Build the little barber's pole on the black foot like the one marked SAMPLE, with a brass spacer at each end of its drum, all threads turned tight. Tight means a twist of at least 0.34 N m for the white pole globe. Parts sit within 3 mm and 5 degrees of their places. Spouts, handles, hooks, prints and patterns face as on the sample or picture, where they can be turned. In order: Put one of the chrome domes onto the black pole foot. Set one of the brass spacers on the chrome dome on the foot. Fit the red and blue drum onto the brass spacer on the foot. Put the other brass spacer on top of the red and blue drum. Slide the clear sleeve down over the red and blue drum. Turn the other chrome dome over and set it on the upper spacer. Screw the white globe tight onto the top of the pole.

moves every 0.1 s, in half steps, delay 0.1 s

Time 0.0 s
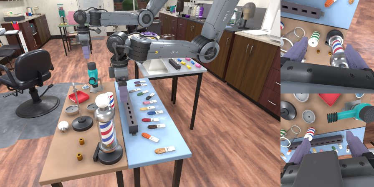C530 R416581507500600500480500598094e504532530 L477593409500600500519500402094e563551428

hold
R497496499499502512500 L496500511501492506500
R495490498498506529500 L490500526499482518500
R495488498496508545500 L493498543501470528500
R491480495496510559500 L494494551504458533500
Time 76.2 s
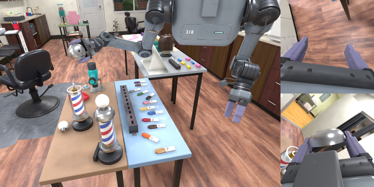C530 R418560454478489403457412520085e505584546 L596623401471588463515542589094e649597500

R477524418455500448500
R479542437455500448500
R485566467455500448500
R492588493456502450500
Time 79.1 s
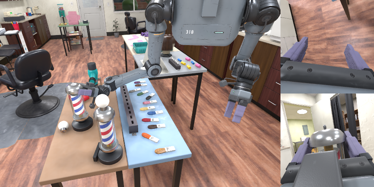C530 R412602439451453427417500555085e516603509 L596623401471588463515542589094e648597500

hold
hold
R500486500e509502490
R503462501
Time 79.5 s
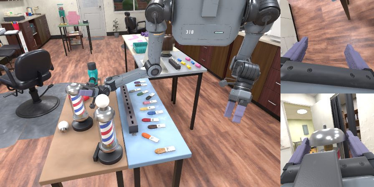C530 R412603439451453426417500555094e516603509 L596623401471588463515542589094e648597500

R505434502500502500500
R508414503
R502408499509496496500
R489414494523488492500
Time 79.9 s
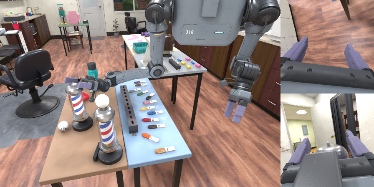C530 R413590440450453427417500556094e522604506 L596623401471588463515542589094e649597500

R473440488536480488500
R460476483547474483500
R454502481553470481500
R454514481555468480500
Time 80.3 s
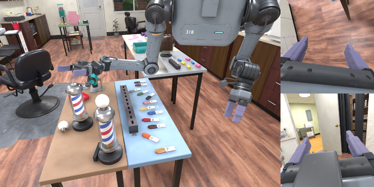C530 R408577437459478412410495543094e509601516 L596623401471588463515542589094e648597500

R453520479555470482500
R449522475556470484500
R442522464556474488500
R434524451554480498500
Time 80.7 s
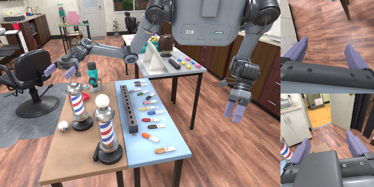C530 R397581432481522404402495518094e476584528 L596623401471588463515542589094e648597500

R431528439549484507500
R433532434541490514500
R444548448536492517500
R462574478536486512500
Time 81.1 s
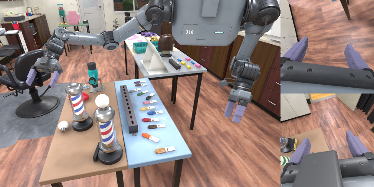C530 R383588419491555417401487503094e449560519 L596623401471588463515542589094e648597500

R485586515533482505500
R506584548527482497500
R522584565523480492500
R528582567520480491500
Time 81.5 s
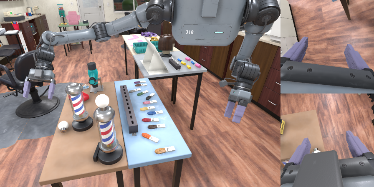C530 R378605422497573432402484487094e441548511 L596623400471588463515542589094e649597500

R527580565519482489500
R524578564519482489500
R521568556517484490500
R514552542513488494500
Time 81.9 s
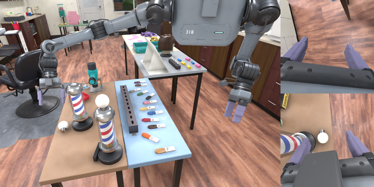C530 R384623436512582444404495471094e439544508 L596623401471588463515542589094e649597500

R509532525507494497500
R505514511
R501504502
hold
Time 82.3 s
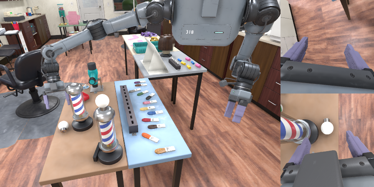C530 R386630442518585450406500466094e438543504 L596623401471588463515542589094e649597500

hold
R500504500 L500504500e504506498
R500518500e499518494 L500518500e504518498
R500534500e499532494 L500534500e498530501
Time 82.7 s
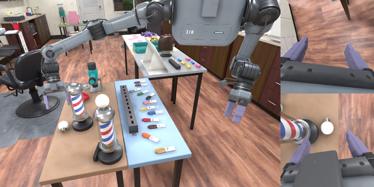C530 R386631442518585450406500466094e438544504 L596623401471588463515542589094e649597500

R500542500e499540494 L500542500e494538505
R500542500e498540496 L500542500e497540503
R500534500e498536501 L500534500e505540496
R500518500e499522503 L500518500e508530494
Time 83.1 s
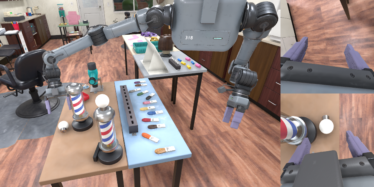C530 R386640442518585450406500466094e438554503 L596633401471588463515542589094e648607500

hold
hold
hold
hold
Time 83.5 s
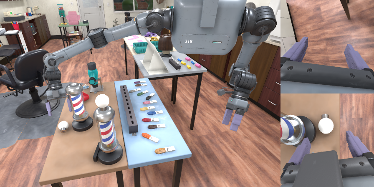C530 R386642442518585450406500466094e438555503 L596634401471588463515543589094e649608500

R500502500500500500466
hold
R500500500
hold
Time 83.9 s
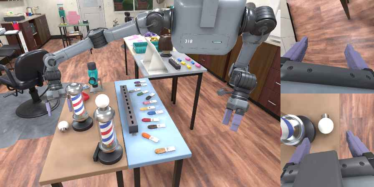C530 R386642442518585450406500466094e438555503 L596634401471588463515542589094e649608500

hold
hold
hold
R506506489
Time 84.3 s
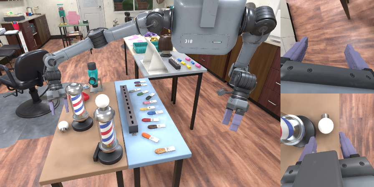C530 R386642442518585450406500466060e438555503 L596634401471588463515542589094e649608500

R510516474
R515526460
R517528455500498500500
R514530463
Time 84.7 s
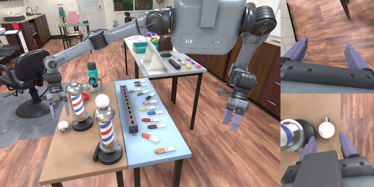C530 R388645437518585450406500466060e438557501 L596634401471588463515542589094e649608500

R507530473
R504520485
R502508495
hold
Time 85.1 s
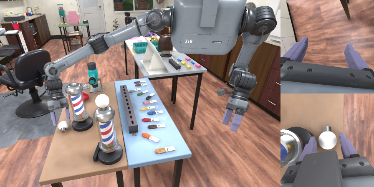C530 R390651431519585450406500465060e439561495 L596634400471588463515542589094e649608500

hold
hold
Re499492507
Re494482511
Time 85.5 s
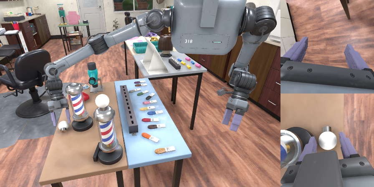C530 R390651431519585450406500465060e439561495 L596634401471588463515542589094e649608500

Re492478512 L500500500
Re494476511
Re493474510
Re494474507
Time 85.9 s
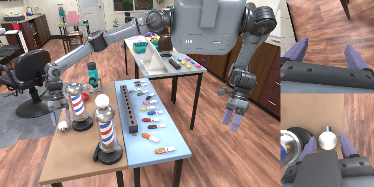C530 R390651431519585450406500465060e437556497 L596634401471588463515542589094e649608500

Re493474503
hold
Re496482502
hold
